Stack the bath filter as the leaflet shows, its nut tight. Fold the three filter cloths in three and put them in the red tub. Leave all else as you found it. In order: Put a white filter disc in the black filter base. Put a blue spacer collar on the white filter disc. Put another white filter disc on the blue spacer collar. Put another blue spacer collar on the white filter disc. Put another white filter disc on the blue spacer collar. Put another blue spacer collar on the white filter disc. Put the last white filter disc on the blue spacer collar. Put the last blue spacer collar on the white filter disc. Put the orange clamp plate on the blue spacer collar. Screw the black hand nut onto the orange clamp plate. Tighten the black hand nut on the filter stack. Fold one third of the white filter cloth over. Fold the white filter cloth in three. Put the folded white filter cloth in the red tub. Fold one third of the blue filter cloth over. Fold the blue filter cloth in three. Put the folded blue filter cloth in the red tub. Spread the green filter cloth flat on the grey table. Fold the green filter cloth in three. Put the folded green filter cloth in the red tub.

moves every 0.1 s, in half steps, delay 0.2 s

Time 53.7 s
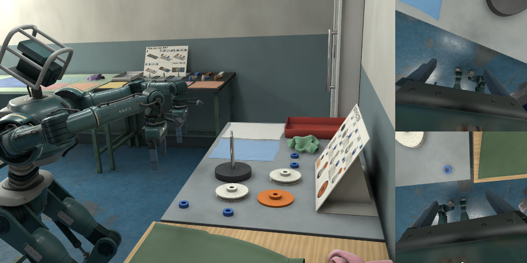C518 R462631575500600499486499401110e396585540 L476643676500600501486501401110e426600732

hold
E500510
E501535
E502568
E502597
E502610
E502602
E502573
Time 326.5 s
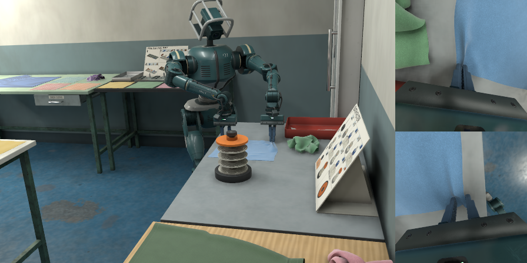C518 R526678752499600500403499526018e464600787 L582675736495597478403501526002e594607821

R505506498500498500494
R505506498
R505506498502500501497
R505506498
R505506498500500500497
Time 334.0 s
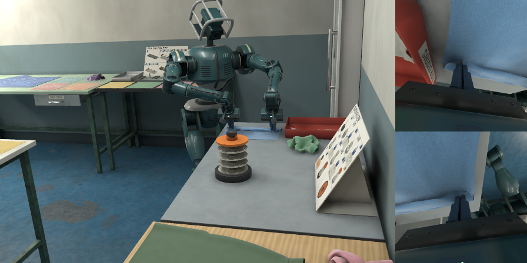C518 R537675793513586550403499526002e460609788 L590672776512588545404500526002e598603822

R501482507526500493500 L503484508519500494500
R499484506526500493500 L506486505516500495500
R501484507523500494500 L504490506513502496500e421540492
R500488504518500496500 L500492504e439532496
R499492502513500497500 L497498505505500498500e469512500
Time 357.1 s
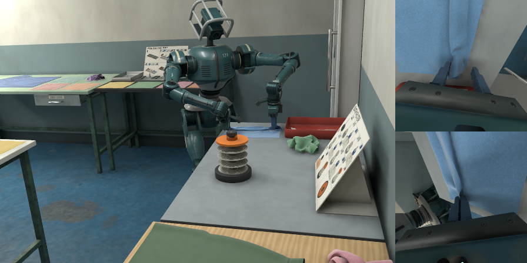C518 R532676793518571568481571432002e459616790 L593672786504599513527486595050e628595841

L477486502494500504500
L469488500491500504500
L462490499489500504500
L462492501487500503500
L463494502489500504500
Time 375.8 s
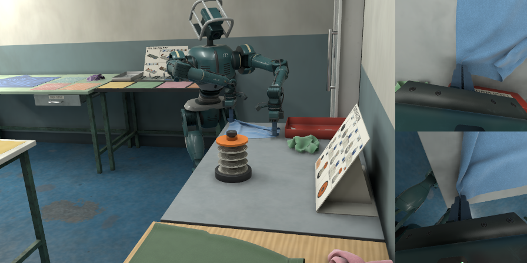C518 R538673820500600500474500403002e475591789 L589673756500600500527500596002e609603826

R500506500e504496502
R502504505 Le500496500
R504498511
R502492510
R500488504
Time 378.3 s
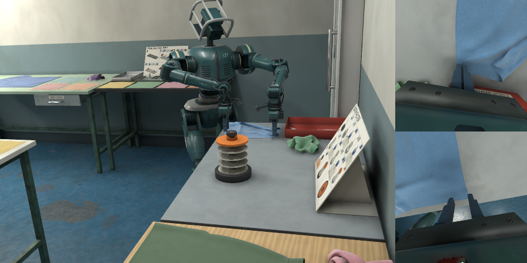C518 R527670767500600500474500403032e458593788 L589673756500600500527500596002e609602826

hold
hold
R504506502
R506514505e512500499
R507524508
R506526505
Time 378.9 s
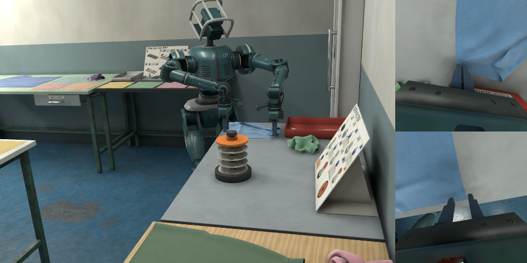C518 R528671767500600500474500403032e459593788 L589673756500600500527500596002e609602826

R504528504
R501524503
R501518503
R500512500
R500508500
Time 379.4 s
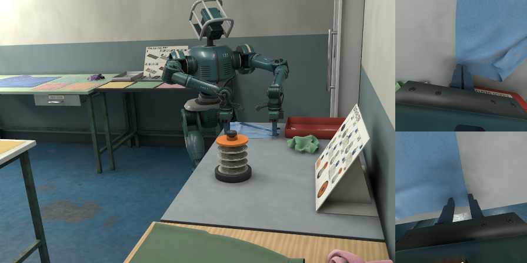C518 R529677768499600500474500403032e461596787 L589673756500600500527500596002e609602826

R500506500
hold
hold
R499506502502500501494
R500506504
R502506505500500500495
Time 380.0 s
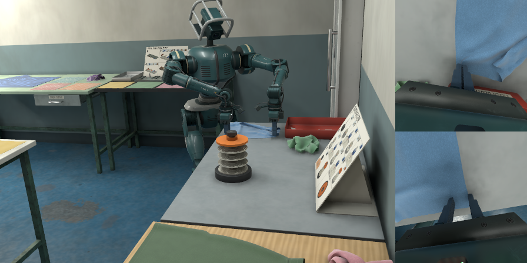C518 R529678768500600500474500403032e461597787 L589673756500600500527500596002e609602826

R501506507
R501506507500500500495
R501506507
R501506507502500501496
R501506507502500501493
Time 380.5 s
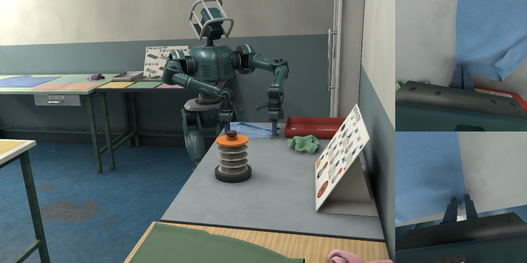C518 R529678769500600499474499403018e461596787 L589673756500600500527500596002e609602826

R501506507502500501496
R501506507500500500497
R500506509
R498506508500500500497
R499506506
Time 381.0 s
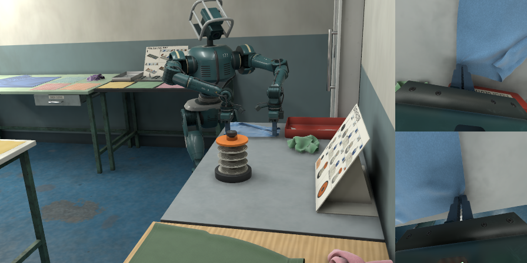C518 R530678770499600499474499403006e461596787 L589673756500600500527500596002e609602826

R499506502502500501500
R499506502
hold
hold
R499494506499500502500 L501490503498500499500
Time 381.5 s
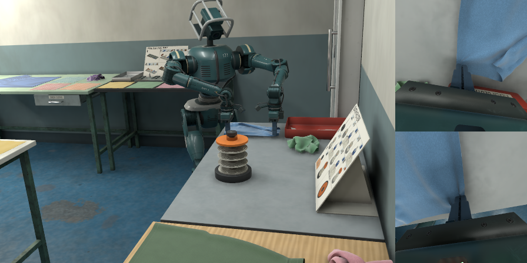C518 R530678771499600499474499403002e462596787 L589673756500600500527500596002e609602826

R500478509497500501500 L502478505496500500500
R503450513493500501500e495464502 L502458510492500503500
R504428515490500502500e496444504 L502444514489500504500
R504418520488500505500 L504430518489500504500
R502420519488500505500 L504428518489500504500
R503422517487500504500 L504426515487500504500e537456532
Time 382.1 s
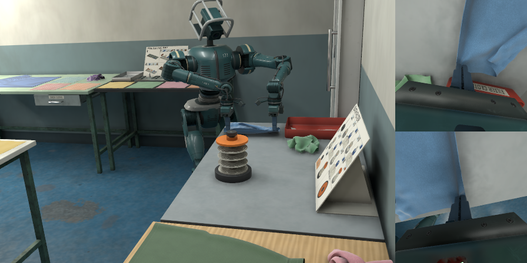C518 R530667774498600494474493404002e461587788 L589664758499600493527507596002e618595832

R500424513487500504500 L503426513487500504500
R500426509487500503500 L503426508487500504500
R499428506487500503500 L501426503487500504500
R499426502487500504500 L500426500487500503500
R498428499487500504500e503452517 L499426497487500503500
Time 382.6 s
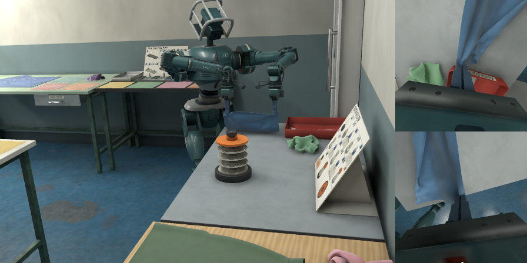C518 R531647777495598482474481405002e460574791 L590644762495598481527520594002e626586840

R498428495487500504500e502452519 L499428493487500503500
R497426492487500504500e502456519 L498426490487500504500
R495426488488500505500e500462518 L497428487487500504500
R495426484487500504500e500464518 L496426485487500504500
R495432484487500504500e500468518 L496430482487500503500
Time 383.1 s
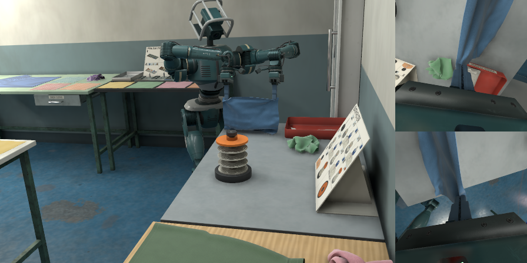C518 R530629777492595471475470408002e460565795 L589627761493595471526530592002e628580843

R496438485489500504500e501472516 L496436482489500504500
R497452487492500503500 L496454487492500503500
R497468492495500502500 L497468492495500502500
R497486496 L500484496
hold
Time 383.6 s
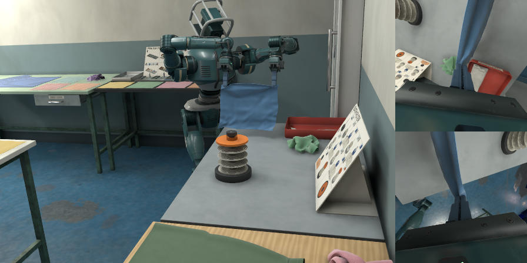C518 R529612773489592462476461411002e460557799 L588610757490592462525540588002e626575844

hold
L500502500
R500500500
hold
hold
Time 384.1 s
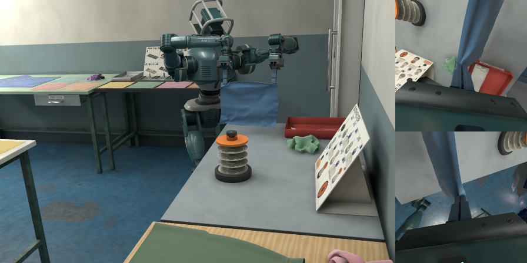C518 R529610772489591461476459412002e460557799 L588608756489591461525541588002e626574844

hold
L500500500498500499500
hold
hold
hold
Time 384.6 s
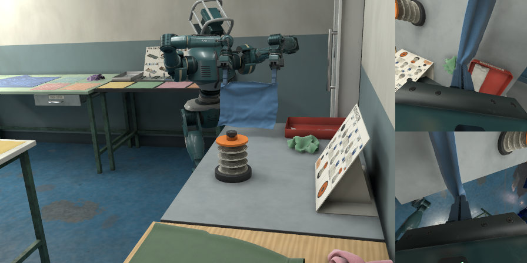C518 R529610772489591461476459412002e460557799 L588608756490591460525541588002e626575844

hold
hold
hold
hold
hold
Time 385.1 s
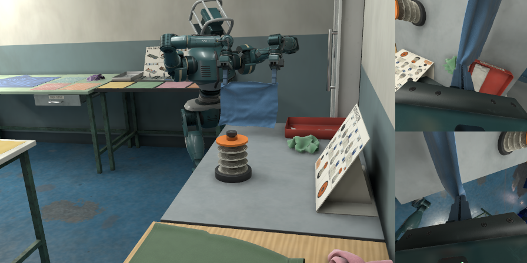C518 R529610772489591461476459412002e460557799 L588608756490591460525541588002e626574844

hold
hold
hold
hold
hold
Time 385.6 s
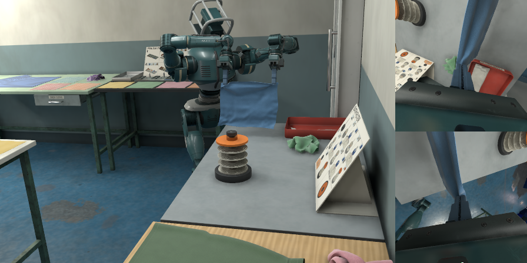C518 R529610772489591461476459412002e460557799 L588608756490591460525541588002e626574844

hold
hold
hold
hold
hold
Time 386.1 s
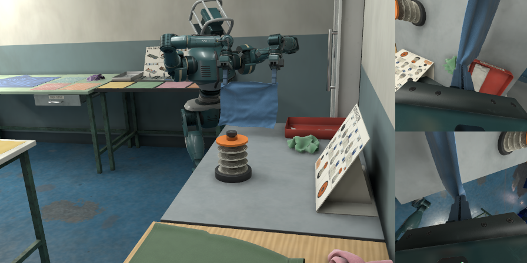C518 R529610772489591461476459412002e460557799 L588608756490591460525541588002e626574844

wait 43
R496502494 L498502495
R496506487 L496506487
R489512477 L491512478e485498486
R488516470 L488516470
R486518466 L487518469
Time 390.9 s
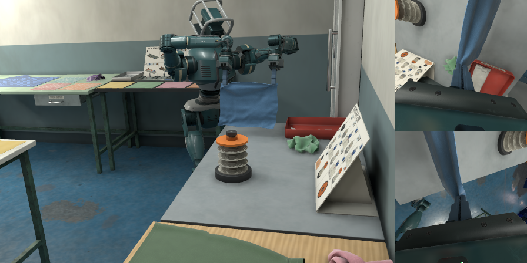C518 R528612770489591461476460412002e459558798 L587610754489591460525541588002e625575842

R488522467 L488522470
R491524473 L493524474
R494526481 L495526479
R497528492 L498528490
R499528502 L499530502500500500500
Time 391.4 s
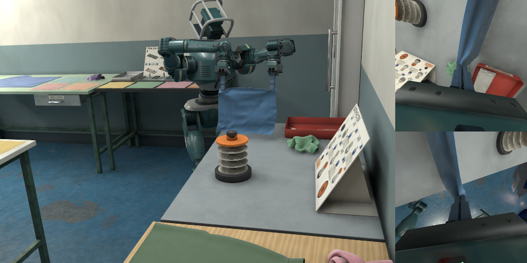C518 R525617762489591461476460412002e458562796 L584615747490591460525541588002e620577837

R504532515e504504497 L504534515503498499500
R506534523503500499500 L508534524
R510536534 L511536532503500499500
R511540539504500500500 L513540540504500500500
R512544547504500500500 L512544547505500498500e530508529
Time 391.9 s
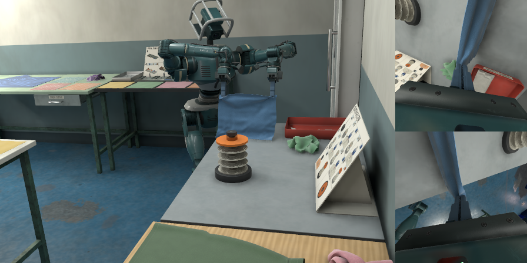C518 R526626766489592462476461411002e458564795 L585624751490592462525540588002e624581839

R513546549505500498500 L513544549505500498500e531506531
R512546551505500498500 L515544550505500498500
R512546551505500498500 L515546550507500499500
R514548552507500499500 L515548550507500499500
R513546549507500499500 L514548552505500498500
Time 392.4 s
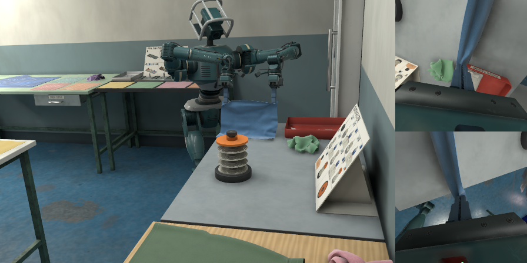C518 R530638779490594466476465410002e462568793 L589636763491594466526535590002e632584847

R513546549508500497500e522514496 L515548550505500498500
R513546549506500496500 L513548549508500497500
R513548549508500497500 L514548547508500497500
R511548548507500499500 L513548549508500497500
R512548547507500499500 L514546547508500497500
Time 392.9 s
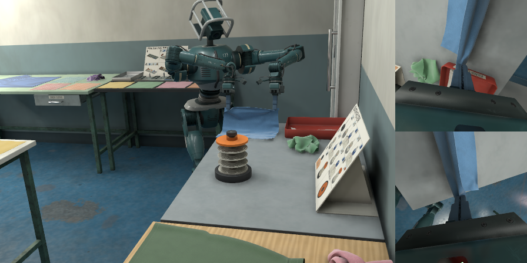C518 R533650792492596472475471408002e468573792 L593649776493596472526529592002e638588854

R514544547508500497500 L514546547508500497500e513510522
R512544547510500498500 L512546547508500497500e512506522
R511540544508500497500 L512540542508500497500
R510534538508500497500 L512534538508500497500
R510530534508500497500 L511530535507500499500
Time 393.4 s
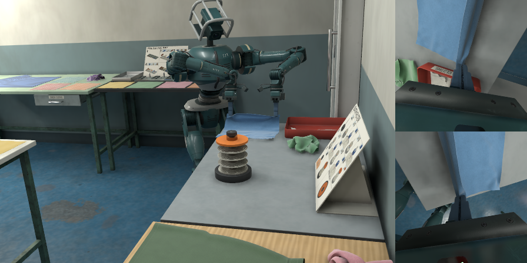C518 R536661803493597478475477406002e474579791 L596659787495597477526523594002e641591859

R507522526 L507522526505500498500
R504514518503500499500 L505514516
R501506507 L503506508503500499500
L501502503
hold
